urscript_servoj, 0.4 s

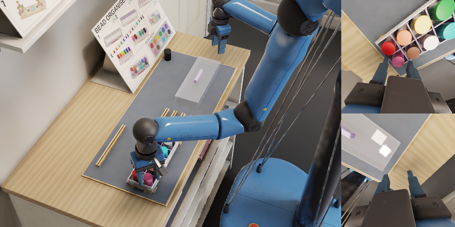R joints -1 -2 110 0 -108 -44, 415 -212 82, 0 0 -100, 70 -71 0, 46. L joints 39 10 93 0 -102 -84, 404 474 63, 0 0 -100, -71 -71 0, 46. Torso joints 763. Base. Camera -40 1305 1344, 28 -63 -72, -92 -40 -1
servoj([-0.0133, -0.0414, 1.9247, -0.0021, -1.8859, -0.7693]) # right
rq_move(130) # right
servoj([0.6723, 0.1666, 1.6162, -0.0015, -1.7826, -1.4579]) # left
rq_move(130) # left
set_torso([0.763])
set_base([0.000, 0.000, 0.0000])

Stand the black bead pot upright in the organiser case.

servoj([-0.0780, 0.1784, 1.6628, -0.0019, -1.8436, -0.7038]) # right
servoj([0.6928, 0.1150, 1.7411, -0.0012, -1.8566, -1.4784]) # left
set_base([0.000, 0.000, 0.0001])
